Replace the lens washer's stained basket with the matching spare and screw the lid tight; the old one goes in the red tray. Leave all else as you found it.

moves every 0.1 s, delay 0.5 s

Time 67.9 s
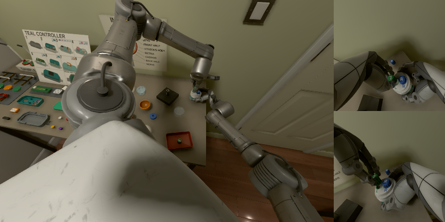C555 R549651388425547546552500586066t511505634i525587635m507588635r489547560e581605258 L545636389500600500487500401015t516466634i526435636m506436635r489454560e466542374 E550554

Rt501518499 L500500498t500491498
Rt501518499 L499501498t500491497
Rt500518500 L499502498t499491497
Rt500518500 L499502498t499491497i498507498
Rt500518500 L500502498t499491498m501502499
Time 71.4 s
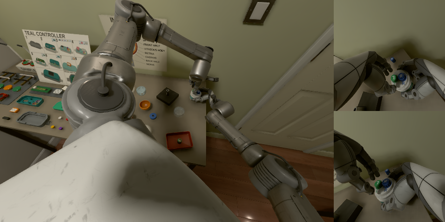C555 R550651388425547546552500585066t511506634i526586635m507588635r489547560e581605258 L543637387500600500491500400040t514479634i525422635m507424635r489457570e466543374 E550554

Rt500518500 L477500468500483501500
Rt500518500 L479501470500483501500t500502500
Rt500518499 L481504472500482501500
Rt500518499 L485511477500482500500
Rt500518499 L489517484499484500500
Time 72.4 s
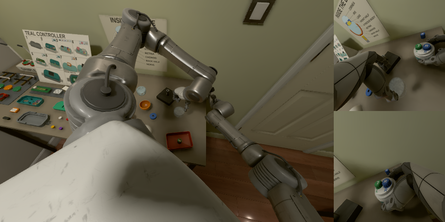C555 R550651388425547546552500585066t511506634i526587635m507588635r489547560e581605258 L521638357501600501552500415080t511497634i526402635m507401636r489457571e470550374 E550554

Rt500518500 L500500499
Rt500518499
Rt501518499
Rt501518499
Rt501518499
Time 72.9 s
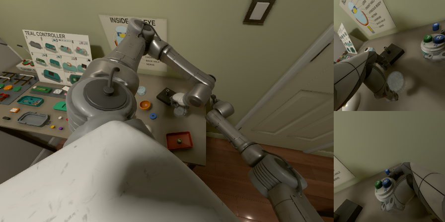C555 R549651388425547546552500585066t511506634i526587635m507588635r489547560e581605258 L519645354500600500564500423080t511497634i526402635m507401636r489457571e472557374 E550554

Rt501518499 Li500502500m500502500
Rt501518500 L500505499t501497500m500503500
Rt501518500 L500510500t500497500i500502500m500502500
Rt501518500 L500512499t500501500
Rt501518499 L500511499t500499500i500502500m500502500
Rt501518499 L500510499t501497500i500505500m500505500
Rt501518499 L499509499i500505500
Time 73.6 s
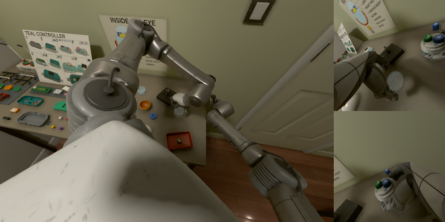C555 R550651388425547546552500585066t511506634i526587635m507588635r489547560e581605258 L519645355500600500564500423079t511497634i525403635m507402636r489457571e472557374 E550554

Rt501518499 L499505499t501497500i500505500m500505500
Rt501518500 Lt501497500i500505500m500505500
Rt501518500i498492499 Lt501496500i500505500m500505500
Rt501518500 Lt501496500i500505500m500505500
Rt501518499 Lt500501500i501500500m500505500
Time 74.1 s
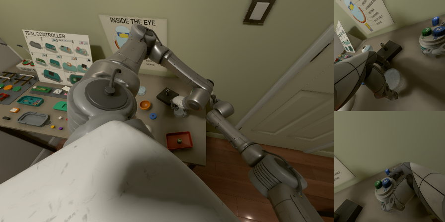C555 R549651388425547546552500585066t511506634i526587635m507588635r489547560e581605258 L519651355500600500564500423072t511494634i525406635m507406636r489457571e473560373 E550554

Rt501518499 L500499498t500498500i500501500m500501500
Rt501518499 Lt500491500i499503500m500502499r500500498
Rt501518499i499492499 Lt501485499i499506499m500504498r500500497
Rt501518500 Lt501486499m499506498r500500497
Rt501518500 Lt501486499i500508499m499508499r500500497
Rt501518499 L500499499t500487499r500500497
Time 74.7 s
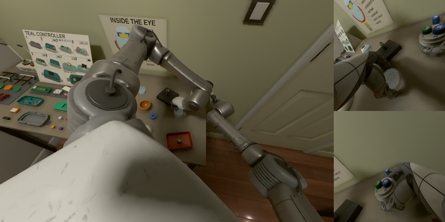C555 R549651388425547546552500585066t511506634i525587635m507588635r489547560e581605258 L519653355500600500564500423061t512491634i526413635m507413636r489457571e474561373 E550554

Rt501518499 Lt500487499m500507499r500500497
Rt501518499 Lt500487499r500499497
Rt501518499 Lt500486499r500499497
Rt501518500 Lt500486499r500499497
Rt501518500m500491498 L500498499t500486499
Rt501518500 L500491499500499500500t500486499r500499498
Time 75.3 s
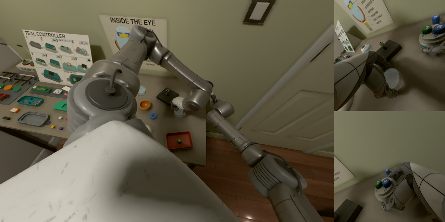C555 R549651388425547546552500586066t511506634i526587635m507588635r489547560e581605258 L519653355500600500564500423059t512489634i526414635m506414635r489457566e474561373 E550554

Rt501518499 L500482499500497500500t500486499
Rt501518500 L500474499500491500500t500486499r500498499
Rt501518500m500492499 L500469499500485500500t500486499e504479501
Rt501518500 L502469501500482500500t500486499e508473501
Rt501518499 L505473503500481500500t500486499e511472501
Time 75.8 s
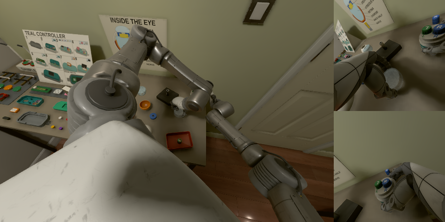C555 R550651388425547546552500585066t511506634i526587635m507588635r489547560e581605258 L519653355500600500564500423059t512489634i526414635m507414635r489455562e474561373 E550554

Rt501518499 L509479508500481500500t500486499e509483500
Rt501518499 L513485513500481501500t500486499e508495500
Rt501518499 L516492517500481501500t500486499e512499499
Rt501518499 L519497521500481500500t500486499e517494498
Rt501518499 L521499522500482499500t500486499e518497498
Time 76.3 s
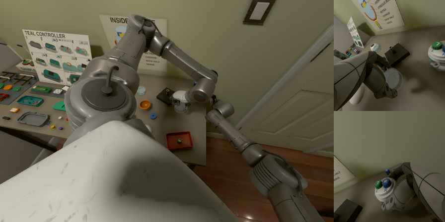C555 R550651388425547546552500586066t511506634i526587635m507588635r489547560e581605258 L519639355500600500578500437059t512489634i526414635m507414635r489453560e474552374 E550554

Rt501518500 L522499523501482499500t500486499
Rt501518500 L522499522500481500500t500486499
Rt501518499 L521499522500481500500t500486499
Rt501518499 L522499522501482499500t499486499
Rt501518499 L522499522501482499500t499486499
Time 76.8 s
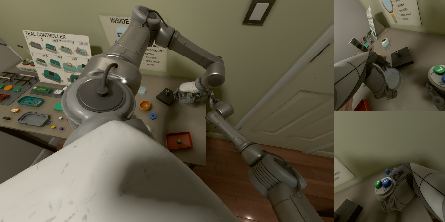C555 R550652388425547546552500585066t511506634i526587635m507588635r489547560e581605258 L527633363499600500595500469059t512489634i526414635m507414635r489453560e480546374 E550554

Rt501518500 L521499522501481500500t499486499
Rt501518500 L520501522501482500500t499486499
Rt501518499 L514505515501488499500t499486499
Rt501518499 L508509508501494499500t499486499i499507500
Rt501518499 L503506503t499486499
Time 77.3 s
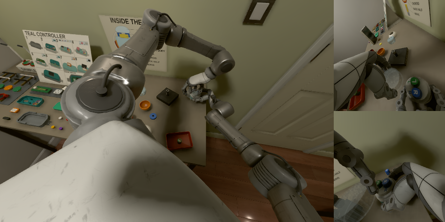C555 R549652388425547546552500585066t511506634i526587635m507588635r489547560e580605258 L539633376500600499600500505059t512489634i526414635m507414635r489453560e489550372 E550554

Rt501518500 L500502499501499500500t499486499
Rt501518500 Lt499486499
Rt501518500 L500499498t499486499
Rt501518499 Lt499486499
Rt501518499 Lt499486499
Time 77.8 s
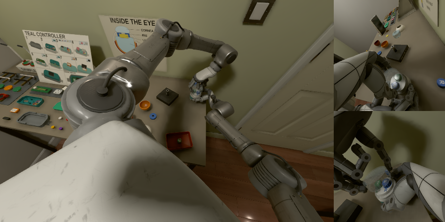C555 R549652388425547546552500585066t511506634i526587635m507588635r489547560e580605258 L548635386500600499595501531059t512489634i526414635m507414635r489453560e499556369 E550554

Rt501518499 Lt499486499
Rt501518499 Lt499486499
Rt501518500 Lt499486499
Rt501518500 L499503499t499486499
Rt501518500 L498507499t499486499
Rt501518499 L498508499t499486499m500506499
Rt501518499 L499506499t499486499
Rt501518499 L500504499t498486499
Rt501518499m499491498 L500503498t498486499
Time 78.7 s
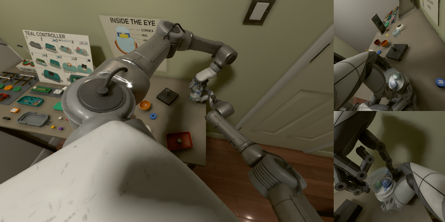C555 R549652388425547546552500585066t511506634i526587635m507588635r489547560e580605258 L548636387500600500595500532059t512489634i526414636m507414635r489453560e499556369 E550554

Rt501518500 Lt498486499
Rt501518500 Lt498486499
Rt501518500 Lt498486499
Rt501518500 Lt498486499
Rt501518500 L500501499500503500500t498484498i499509499m500508498
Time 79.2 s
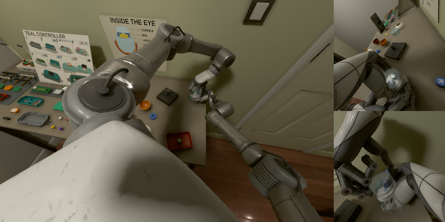C555 R549652388425547546552500585066t511506634i526587635m507588635r489547560e580605258 L548640387500600500595500532059t512489634i526414636m507414635r489453560e500559369 E550554

Rt501518500 L500501499500517500500t498482498
Rt501518499i500492499 L500500498500533499500t498482498
Rt501518499 L500500498500544499500t498482498
Rt501518499 L500501499500550500500t498482498i499510499
Rt501518500 L500500498500552500500t498482498m500508499
Rt501518500 L500500498500553500500t498482498
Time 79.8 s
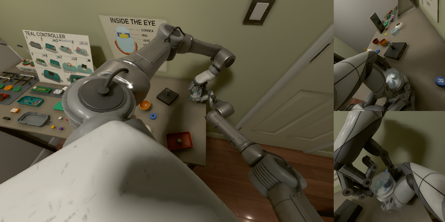C555 R549652388424547546552500586066t511506634i526587635m507588635r489547560e580605258 L548641387500600500595501531059t512489634i526414636m507414635r489453560e500559369 E550554

Rt501518500 L500501498500553500500t498482498
Rt501518500m500492499 L500501498500552500500t498482498
Rt501518500 L500500497500553500500t498482498e473481504
Rt501518500 L500500497500553500500t498482498
Rt501518500 L500501497500553500500t498483498m500509498
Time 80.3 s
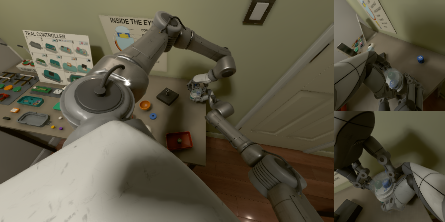C555 R549652388425547546552500585066t511506634i526587635m507588635r489547560e580605258 L548641387500600500588500453059t512489634i526414635m507414635r489453560e496549371 E550554

Rt501518500 L499501497499553500500t498483498
Rt501518500i499493500 L499501497499553500500t498483498
Rt501518500 L499501497499551499500t498487499i499508499m500507499e473487498
Rt501518499 L498501496499546499500t499496500i500503500m500502500
Rt501518499 L498501496499538500500t500501500i500500501m500500501
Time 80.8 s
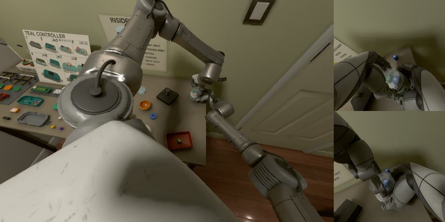C555 R549651388425547546552501585066t511505634i526586635m507588635r489547560e581605258 L548640388500600500509500400059t512488634i526414635m507414635r489453560e482538373 E550554

Rt501518499 L499500498499523500500i500501500m500501500
Rt501518499 Lt500502500i500501500m500501500
Rt501518499 Li500500499m500500499
Rt501518500 L499500497500500499500t500503500i500498500m500497500
Rt501518500 Lt499505500i500493500m500493500r500501503
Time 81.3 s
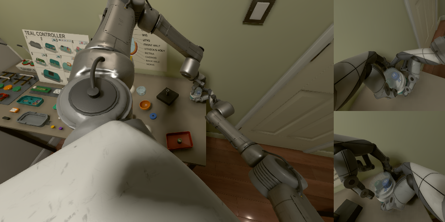C555 R550651388425547546552501585066t511505634i526586635m507587635r489547560e581605258 L548641387499600500425500434060t512488634i526412635m507413635r489453560e466531372 E550554

Rt501518500 Lt499503500m500492500r500503507
Rt501518500 Lm500496500r500503507
Rt501518499 Li499500500r500502506
Rt501518499 Lr500500504
Rt501518499 L500499498r500500503
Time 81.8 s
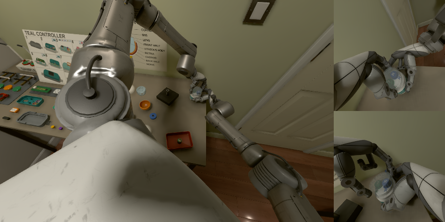C555 R549651388425547546552500585066t511505634i526586635m507587635r489547560e581605258 L548641387500600500413500451064t512491634i526410635m507410636r489453560e466528372 E550554

Rt501518500 Lm500500499
Rt501518500 L500499498
Rt501518500 Lt500499500
Rt501518500 L500499498
Rt501518500 L500500497500491501500m500500501
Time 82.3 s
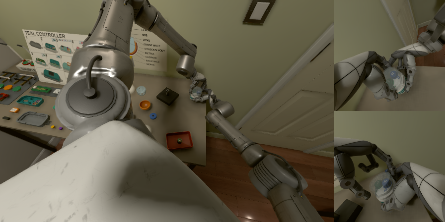C555 R550651388425547546552501585066t511505634i526586636m507588635r489547560e581605258 L548641387500600500413500451073t511494634i525405636m507405636r489457570e466528372 E550554

Rt502518500 L500500497500475501500
Rt502518499 L500499499500460500500i501500500e509517503
Rt502518499 L501498500501451500500
Rt502518500i499492499 L501498499501448500500
Rt502518500 L501499499501447501500
Rt502518500 L500499499501446501500
Rt502518499 L500499498501447501500e545516496
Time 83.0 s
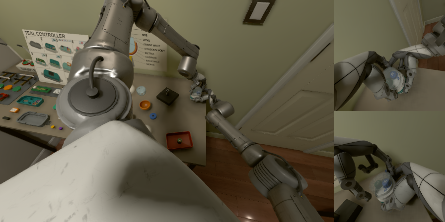C555 R550651388425547546552500585066t511505634i526586636m507588635r489547560e581605258 L548641386499600499423499436072t511493634i525405636m507405636r489456571e464532372 E550554

Rt502518499e496496503 L500500498500447501500
Rt502518499 L501499498500447501500
Rt502518500 L500499498500447501500
L500500498500447501500
L500500499500450501500t501496500i500502500m500503500
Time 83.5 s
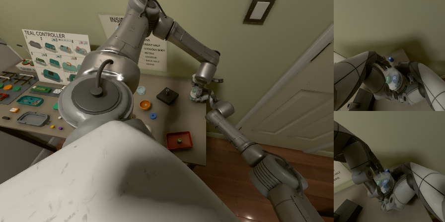C555 R549651388424547546552500585066t511505634i526586635m507588635r489547560e581605258 L548640387501600500509499400072t511493634i526405636m507405636r489456571e480539373 E550554

L501499499500457501500t501495500i500504500m500505500
L500499498500470500500t501495500m500505500
L499499498500487500500t501495500i500504500m500505500
L500499499500497500500t501495500i500504499m500500499
L500499499t500501500i499500500
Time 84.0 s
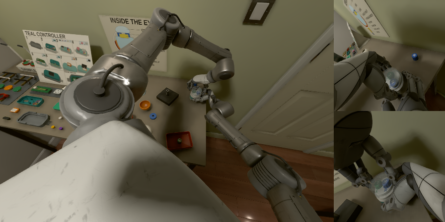C555 R549652388425547546552500585066t511505634i526586635m507588635r489547560e580605258 L548641387501600500589500454072t511493634i526405636m507405636r489456571e496550370 E550554

Lt500493500i499502500m500505499r500500499
Lt501485499i499507500m500509499r500500497
L500499499500510500500t501479497i499510499m500511498
L500499499500526500500t501480497r500500497
L500499499500539500500t501479497i499511499m500511498r500500497
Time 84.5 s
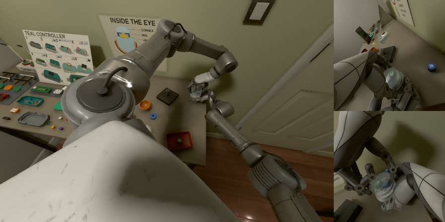C555 R549652388424547546552500585066t511505634i526586635m507588635r489547560e580605258 L548641387500600500600500499062t512488634i526410635m507410636r489456571e500556369 E550554

L499499499500548500500t501480497m500512498r500500497
L500499499500552500500t501480497r500499497
L500499499500552500500t501479497r500499497
L500499499500553500500t501479497r500499497
L500499499500553499500t501479497m500511498r500499497
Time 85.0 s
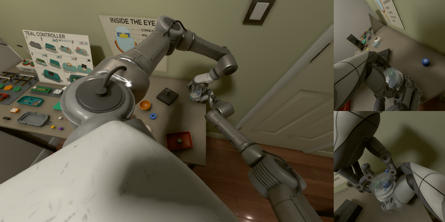C555 R549652388424547546552501585066t511505634i526586635m507588635r489547560e580605258 L548641387500600500596500473059t513486634i526410635m507411635r489456567e499553369 E550554

L500499499500552499500t500479497
L500499499500552500500t500479497r500499498
L500499498500552500500t500479497r500499499
L500499498499552499500t500479497e466488499
L500499498499549499500t500489499i500505500m500505499
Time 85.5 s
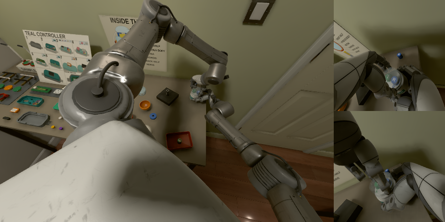C555 R550652388425547546552500585066t511506634i526587635m507588635r489547560e580605258 L548641387499600500530500405059t513487634i526411635m506411635r489455562e488543372 E550554

L500499498499543499500t500501500i500501500m500501500r500501500e492484497
L500499499499530499500i500499500m500499500
L501498499500513499500t500501500
Li500499500
Lt500500499i500498500m500499500
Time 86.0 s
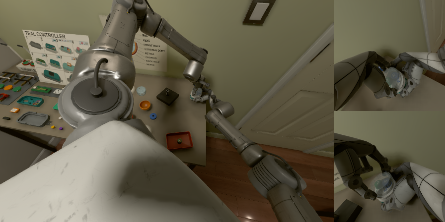C555 R550652388425547546552500585066t511505634i526586635m507588635r489547560e580605258 L548642387499600500436499423059t513486634i526411635m506411635r489454560e468535373 E550554

Lt499504500i500495500m500495500r500500501
Lt499505500m501495500r500501505
Lm501497500r500501507
L500500498500497500500t500501500r500501506
L499500498499483501500r500501506
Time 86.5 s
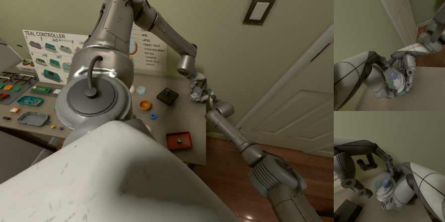C555 R550651388425547546552501585066t511506634i526587635m507588635r489547560e580605258 L548641387500600501413500451064t512489634i526409635m506410635r489455560e465529372 E550554

L499500498500467500500t500499500
L500499499501455500500e516517503
L501498499501449500500r500500501
L502498499501447500500
L501499499501446501500
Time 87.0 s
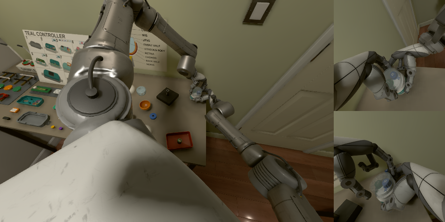C555 R550651388424547546552501585066t511506634i526587635m507588635r489547560e580605258 L548641387500600500416500446072t511494634i526406635m507405635r489456568e465530372 E550554

L500500498501447501500
L500500498500447501500
L500499498500447501500e539518494
L500499498500447501500
L500499498500447501500
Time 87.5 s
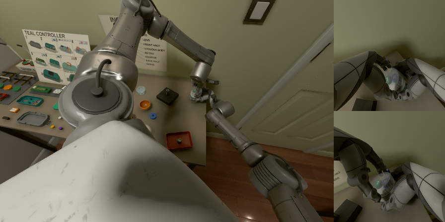C555 R550651388424547546552501585066t511506634i526587635m507588635r489547560e581605258 L548641387501600499489499401072t511493634i526405635m507405635r489457571e473538373 E550554

L500500498500448501500t500498500i500502500m500502500
L500500498500453501500t501494500i500505500m500505500
L500499498500462500500i500505500
L499499498500478500500t501495500i500505500m500505500
Lt500500501i500505500m500505500
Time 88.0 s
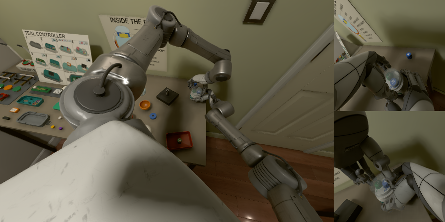C555 R549651388425547546552501585066t511506634i526587635m507588635r489547560e580605258 L548641387501600500578499437072t511493634i526405635m507405635r489457571e492547372 E550554

Li500501500m500501500
L500499499t500492500i500503500m500502500r500500499
Lt501483498i499506500m500505499r500500497
L500499499500503500500t502477496i499509499m500509498
L500499499500517500500t501479497i499510499r500500497
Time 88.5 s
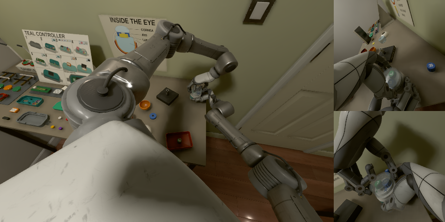C555 R549651388425547546552501585066t511506634i526587635m507588635r489547560e580605257 L548641387500600500600500499062t512489634i526410635m507411635r489457571e499556369 E550554

L499499499500533500500t501479497i499512499m500511498r500500497
L499499499500544500500t501479497r500500497
L500499499500551500500t501479497r500499497
L500499499500553500500t501479497r500499497
L500499499500552500500t501479497r500499497
L500499499500552499500t501479497r500499497
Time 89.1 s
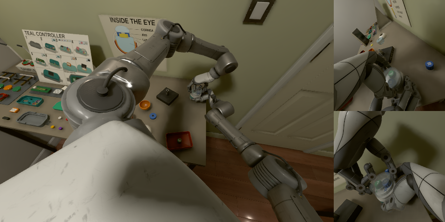C555 R549651388424547546552501585066t511506634i526587635m507588635r489547560e580605257 L548641387500600500599500488059t513486634i526411635m507411635r489457568e499555369 E550554

L500499499500552499500t501479497
L500499499500552500500t501479497r500499499e464485503
L501499498500553500500t501479497r500498499
L501499498499553499500t501479497
L500499498499551499500t500484498i499508499m500508499e470487498
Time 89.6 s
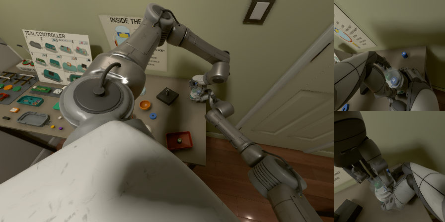C555 R550651388425547546552500585066t511506634i526587635m507588635r489547560e580605258 L548641387499600500549500413059t512487634i526412635m507412635r489456563e489545372 E550554

L500500498499546499500t500495500i500503500m500503500r500501500
L500500497499538500500t500501500i500499500m500499500r500501501
L501499498499522499500
L501498499t500501500
Li500499500m500499500
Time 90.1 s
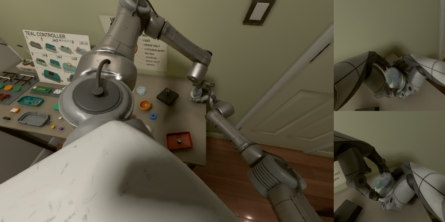C555 R550652388425547546552500585066t511506634i526587635m507588635r489547560e580605258 L548642387499600500452500412059t512487634i526412635m506412635r489453560e468537373 E550554

Lt500502500i500497500m500497500
L500500498500500500500t499505500i500495500m500495500r500501503
Lr500501505
Lt500502500r500501506
Rt504530497i498486498m500486497r500500501 L499500498500491500500r500501506
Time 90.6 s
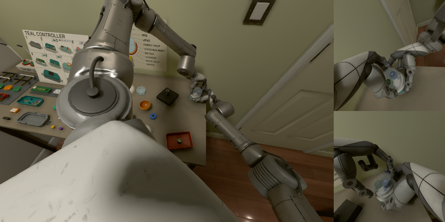C555 R550652388425547546552500585066t511506634i526587635m507588635r489547560e580605258 L548642387500600500413500451063t512489634i525410635m506410635r489454561e464531372 E550554

Rt505545491i497478496m499479494 L499500498500474501500m501498500r500501505e501513502
Rt506551488i497475495m499476493 L500499499500460500500i500498500m501498500r500501503
Rt506550488 L502498499501452500500i500499500m500499500
Rt506550488m499475493r500500499 L501499499501448501500i500498500e537514502
Rt506550488 L501499499501446501500i500497500
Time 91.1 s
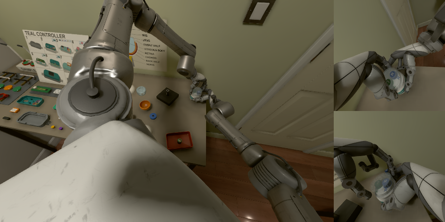C555 R550652388424547546552501585066t511506634i526587635m507588635r489547560e580605258 L549642387500600500413500451071t511494634i525406635m506407635r489455566e464531372 E550554

Rt506550488 L501499499501446501500i500499500
Rt506550488 L500499498501447501500
Rt505550488 L499499498501446501500
Rt505550488 L499500498500446501500
Rt505549488 L500500498500447501500
